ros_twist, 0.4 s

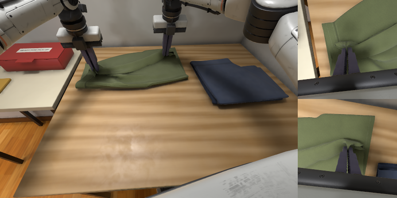R 683 -260 826, 18 -5 -98, -22 -98 1, 4. L 653 76 824, 15 -2 -99, -15 -99 0, 6. Base. Head -16 50. Camera 144 -21 1162, 62 -18 -77, -27 -96 0

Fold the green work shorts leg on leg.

right_twist: {linear: {x: 0.003, y: -0.002, z: -0.003}, angular: {x: -0.01, y: -0.03, z: 0.00}}
right_gripper: {position: 0.000}
left_twist: {linear: {x: 0.003, y: 0.000, z: -0.002}, angular: {x: -0.01, y: -0.01, z: -0.01}}
left_gripper: {position: 0.007}
cmd_vel: {linear: {x: 0.000, y: 0.000}, angular: {z: 0.000}}
head: {pan: 0.00, tilt: 0.00}
